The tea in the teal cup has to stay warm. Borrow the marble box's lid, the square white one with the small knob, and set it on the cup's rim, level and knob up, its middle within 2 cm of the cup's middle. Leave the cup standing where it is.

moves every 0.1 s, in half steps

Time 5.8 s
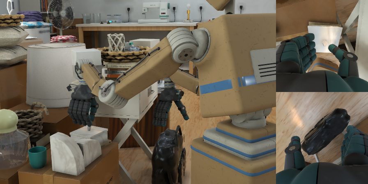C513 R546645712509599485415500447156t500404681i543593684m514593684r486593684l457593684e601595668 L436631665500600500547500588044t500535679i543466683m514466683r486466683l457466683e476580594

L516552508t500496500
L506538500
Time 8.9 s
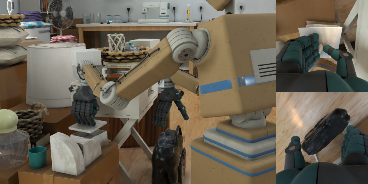C513 R546646712509599485415500447156t500404681i543593684m514593684r486593684l457593684e601595668 L437630665500600500547500588010t500517676i543480682m514480682r486480682l457480682e477582595

L465490469
L445486451498498502500
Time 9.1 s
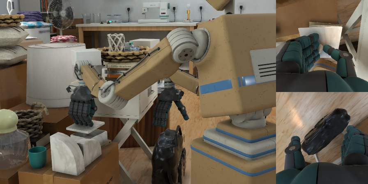C513 R546646712509599485415500447156t500404681i543593684m514593684r486593684l457593684e601595668 L433630662500600500547500588010t500517676i543480682m514480682r486480682l457480682e475580592

L433482441
L423482435498498502500
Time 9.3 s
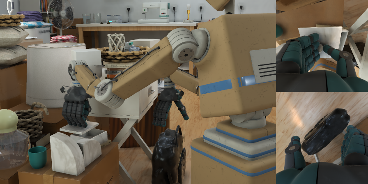C513 R546645712509599485415500447156t500404681i543593684m514593684r486593684l457593684e601595668 L425629656500600499547501588010t500517676i543480682m514480682r486480682l457480682e472577588

L421482435498496502500
L421482433496496502500
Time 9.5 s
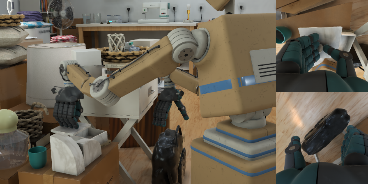C513 R546645712509599485415500447156t500404681i543593684m514593684r486593684l457593684e601595668 L416628649500600498546502589010t500517676i543480682m514480682r486480682l457480682e468573585

L421482433496496504500
L423482431
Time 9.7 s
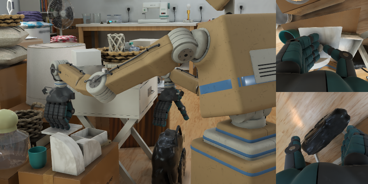C513 R546645712509599485415500447156t500404681i543593684m514593684r486593684l457593684e601595668 L407627642500600497545503589010t500517676i543480682m514480682r486480682l457480682e465569583

L427482427498498504500
L437482419496498504500
